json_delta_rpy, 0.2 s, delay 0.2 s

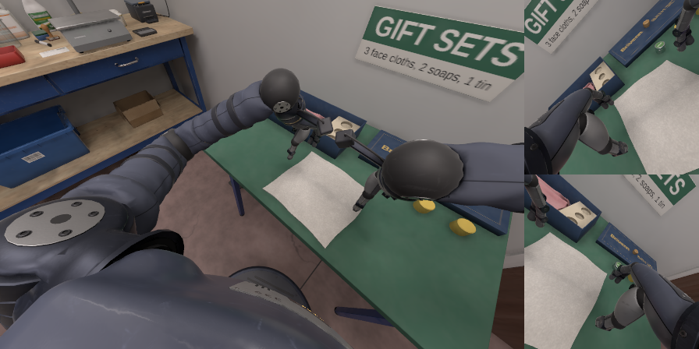R 405 -119 128, -3 1 -100, 92 -40 -3, 78, tips 15 0 124, 24 93 126, 7 93 125, -10 40 66, -21 39 59. L 492 68 127, -3 2 -100, -89 46 4, 78, tips 15 0 124, 24 -93 125, 6 -93 125, -10 -41 66, -21 -39 60. Base. Camera 115 29 496, 53 24 -81, 41 -91 0

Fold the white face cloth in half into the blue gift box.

{"right": {"position": {"x": 0.6, "y": 1.0, "z": -17.5}, "rotation": {"roll": -0.3, "pitch": -0.6, "yaw": 0.0}}, "left": {"position": {"x": 0.6, "y": 0.8, "z": -17.6}, "rotation": {"roll": -0.3, "pitch": -0.6, "yaw": 0.0}}}
